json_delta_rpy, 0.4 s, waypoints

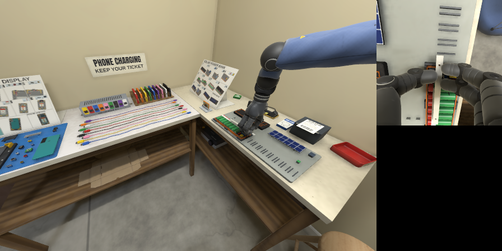R 734 -67 50, -2 0 -100, -79 62 2, 4, tips 0 -14 159, 15 12 160, -15 12 160. Camera 137 29 475, 74 31 -60, 38 -92 0

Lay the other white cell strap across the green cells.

{"arm": {"position": {"x": 24.4, "y": 70.9, "z": -3.7}, "rotation": {"roll": 0.3, "pitch": -0.5, "yaw": 1.0}, "grip": 0.00, "thumb": {"thumb_x": 0.0, "thumb_y": 9.1, "thumb_z": -5.4}, "index": {"index_x": 0.0, "index_y": -6.0, "index_z": -4.0}, "middle": {"middle_x": 0.0, "middle_y": -7.7, "middle_z": -3.8}}}
